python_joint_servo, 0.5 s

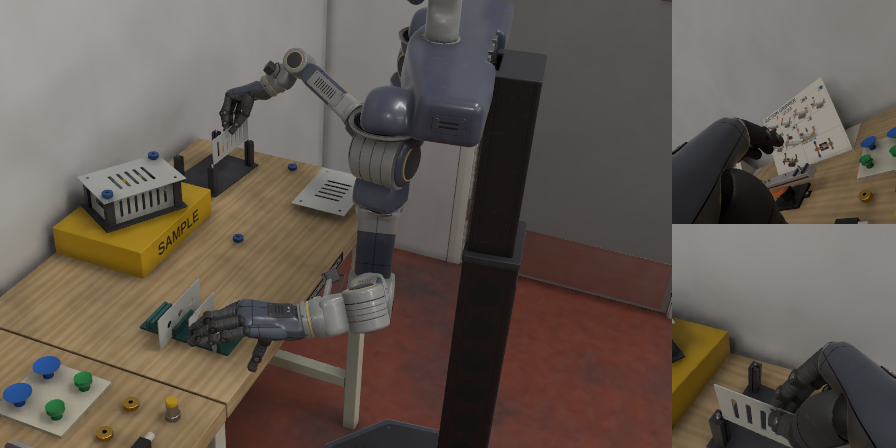R joints 44 33 -15 79 47 -75 -7, 578 -347 1010, 19 49 -85, 98 -17 11, 0, tips 15 40 124, 21 53 126, 5 52 125, -13 50 122, -27 49 109. L joints 73 4 25 115 72 -87 -59, 262 518 1077, 61 21 -77, -72 -26 -64, 96, tips 15 12 123, 21 -106 124, 4 -106 125, -13 -107 122, -28 -104 102. Torso joints 681. Base. Camera -155 1536 2009, 20 -82 -54, -97 -25 4
right.servo_j([0.763, 0.578, -0.261, 1.386, 0.819, -1.307, -0.117])
right.gripper.move(0.000)
right.move_thumb(0.015, 0.040, 0.124)
right.move_index(0.021, 0.053, 0.126)
right.move_middle(0.005, 0.052, 0.125)
right.move_ring(-0.013, 0.050, 0.122)
right.move_little(-0.027, 0.049, 0.109)
left.servo_j([1.280, 0.065, 0.436, 2.016, 1.254, -1.524, -1.037])
left.gripper.move(0.096)
left.move_thumb(0.015, 0.012, 0.123)
left.move_index(0.021, -0.106, 0.124)
left.move_middle(0.004, -0.106, 0.125)
left.move_ring(-0.013, -0.107, 0.122)
left.move_little(-0.028, -0.104, 0.102)
torso.move(0.681)
base.move(0.000, 0.000, 0.000)

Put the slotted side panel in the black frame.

right.servo_j([0.767, 0.561, -0.244, 1.346, 0.865, -1.285, -0.154])
right.move_thumb(0.015, 0.048, 0.122)
right.move_index(0.021, 0.047, 0.124)
right.move_ring(-0.012, 0.049, 0.121)
right.move_little(-0.027, 0.050, 0.109)
left.servo_j([1.280, 0.065, 0.436, 2.015, 1.255, -1.524, -1.038])
